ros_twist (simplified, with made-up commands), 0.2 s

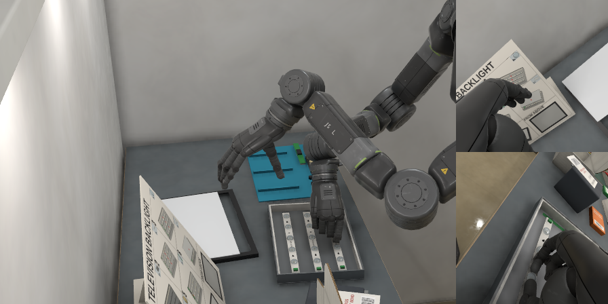R 355 -45 805, 0 -1 -100, 7 100 -1, 3, tips 18 34 106, 19 59 107, 7 45 62, -10 42 56, -22 42 51. L 552 64 1054, 0 0 -100, -100 0 0, 96, tips 15 12 123, 21 -106 124, 4 -106 125, -13 -107 122, -28 -104 102. Base. Camera 685 1439 1827, -5 -89 -46, -99 9 -5

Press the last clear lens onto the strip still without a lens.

right_twist: {linear: {x: 0.000, y: -0.001, z: 0.039}, angular: {x: 0.00, y: 0.00, z: 0.00}}
right_gripper: {position: 0.000}
right_thumb: {thumb_x: -0.003, thumb_y: -0.029, thumb_z: 0.011}
right_index: {index_x: -0.005, index_y: 0.023, index_z: 0.005}
right_middle: {middle_x: 0.000, middle_y: 0.000, middle_z: 0.000}
right_ring: {ring_x: 0.000, ring_y: 0.000, ring_z: 0.000}
right_little: {little_x: 0.000, little_y: 0.000, little_z: 0.000}
left_twist: {linear: {x: 0.000, y: 0.000, z: 0.000}, angular: {x: 0.00, y: 0.00, z: 0.00}}
left_gripper: {position: 0.096}
left_thumb: {thumb_x: 0.000, thumb_y: 0.000, thumb_z: 0.000}
left_index: {index_x: 0.000, index_y: 0.000, index_z: 0.000}
left_middle: {middle_x: 0.000, middle_y: 0.000, middle_z: 0.000}
left_ring: {ring_x: 0.000, ring_y: 0.000, ring_z: 0.000}
left_little: {little_x: 0.000, little_y: 0.000, little_z: 0.000}
cmd_vel: {linear: {x: 0.000, y: 0.000}, angular: {z: 0.00}}
